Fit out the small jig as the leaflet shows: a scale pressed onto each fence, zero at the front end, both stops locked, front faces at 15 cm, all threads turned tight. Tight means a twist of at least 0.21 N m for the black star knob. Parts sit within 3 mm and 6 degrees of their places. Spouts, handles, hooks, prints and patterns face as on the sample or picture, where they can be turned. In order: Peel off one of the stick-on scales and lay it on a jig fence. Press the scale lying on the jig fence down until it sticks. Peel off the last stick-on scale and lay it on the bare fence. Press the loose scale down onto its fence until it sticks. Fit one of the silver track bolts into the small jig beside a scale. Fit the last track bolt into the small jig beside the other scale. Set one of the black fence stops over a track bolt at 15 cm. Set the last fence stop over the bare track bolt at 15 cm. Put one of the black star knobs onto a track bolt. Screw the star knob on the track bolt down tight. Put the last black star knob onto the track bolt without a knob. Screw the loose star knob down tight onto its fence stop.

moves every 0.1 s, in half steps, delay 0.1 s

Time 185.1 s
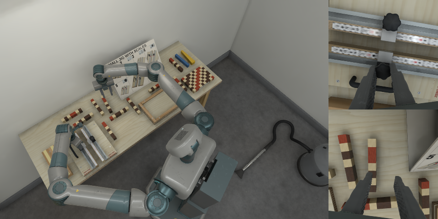C562 R404842456500600500591500542044e490777461 L367855365500600500571500430026e389772284

L504498500500654500500
L504498500500654498500
L504498500500656498500e500514508
L504500500500656498500
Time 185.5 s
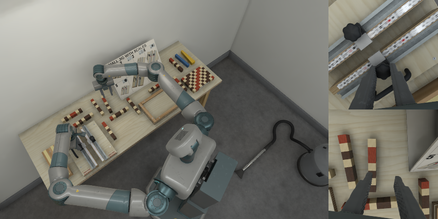C562 R405841456500600500591500542044e490777461 L367855366500600500499500400026e389774284

L504500500500656500500
L504500498500648500500
L504500498500610500500
L504498498500566498500
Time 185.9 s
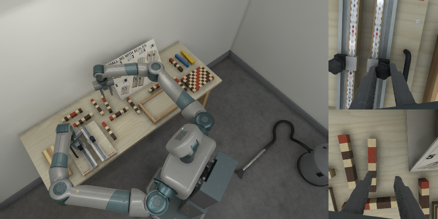C562 R405841456500600500591500542044e490777461 L367855366500600499428499431026e389775284

hold
hold
hold
hold
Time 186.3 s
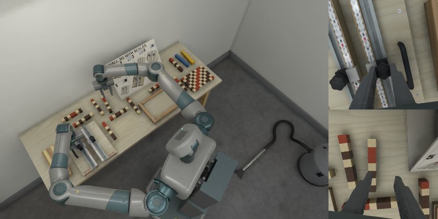C562 R405842456500600500591500542044e490777461 L367855366500600499416500446026e389776284

L504498498500500500514
hold
hold
hold
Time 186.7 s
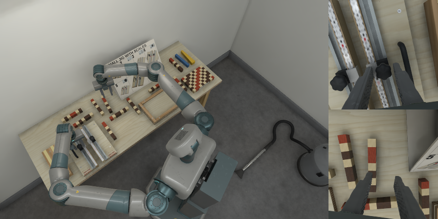C562 R405841456500600500591500542044e490777461 L368855366500600499416500446040e389776284

L500498500500492500500
L502498500500456500500e502494508
L502498500500412500500
L502498498500376500500
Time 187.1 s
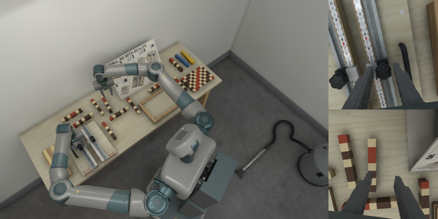C562 R405841456500600500591500542044e490777461 L368855366500600499426500433040e389775284

L502498500500356500500
L502498498500348500500
L502498498500346500500e502492506
L502498498500344500500
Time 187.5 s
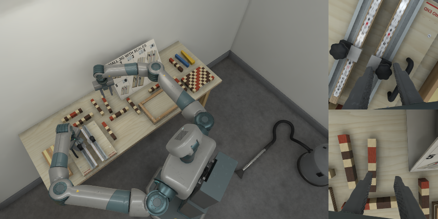C562 R405841456500600500591500542044e490777461 L368855366500600500492500400040e389774284

L502498498500344500500
L502496500502344500500
L502498500500346500500
L502498500500346500500e502492508
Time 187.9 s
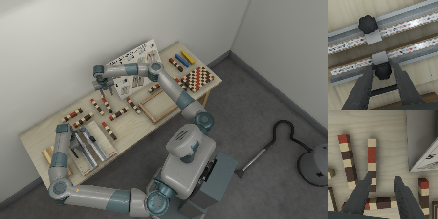C562 R405841456500600500591500542044e490777461 L368855366501600500567500426040e389772284

L502498498500346500500
L502498500500344500500
L504498498500344500500
L502498500500344500500e502490512
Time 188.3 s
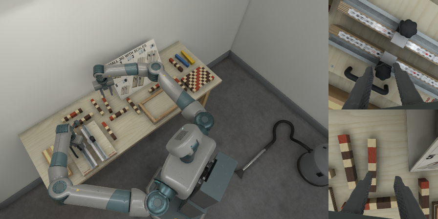C562 R405841456500600500591500542044e490777461 L368855366501600500600499497040e389770284

L502496500500346500500
L502498498500346500500
L502498498500346500500
L502498498500344500500e504486512
